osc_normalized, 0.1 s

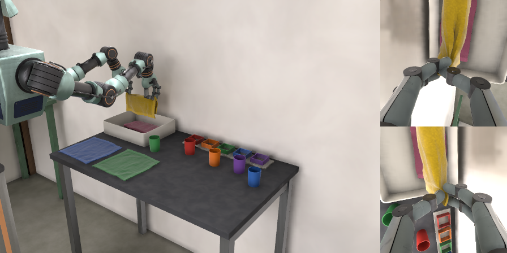R 748 -91 222, 37 14 -92, 93 0 38, 0, tips 0 -6 142, 12 7 146, -12 12 144. L 748 91 222, 37 -14 -92, -93 0 -37, 0, tips 0 -1 141, 12 4 145, -12 -12 144. Base. Camera -633 -1412 844, 73 57 -38, 61 -79 -1

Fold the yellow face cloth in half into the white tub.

[0.000, 0.000, 0.000, 0.000, 0.000, 0.000, 1.00, 0.000, 0.000, 0.000, 0.000, 0.000, 0.000, 0.000, 0.000, 0.000, 0.000, 0.000, 0.000, 0.000, 0.000, 0.000, 1.00, 0.000, 0.000, 0.000, 0.000, 0.000, 0.000, 0.000, 0.000, 0.000, 0.000, 0.000, 0.000]
